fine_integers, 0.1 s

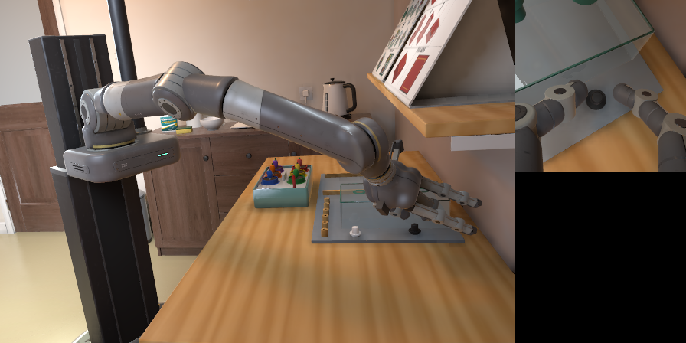R 827 286 59, 7 71 -71, 100 0 10, 26, tips 0 -25 176, 30 124 157, 0 24 178, -30 125 157. Base. Camera 1184 -564 422, -67 69 -26, 73 68 -9
82703,28622,5903,-17494,-18280,-8238,2578,0,-2540,17612,3034,12437,15735,0,2368,17839,-3035,12458,15686,0,0,0

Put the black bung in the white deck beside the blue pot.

82658,28650,5594,-17488,-18281,-8236,2572,0,-2493,17602,3034,12412,15762,0,2375,17833,-3034,12446,15711,0,1,-1
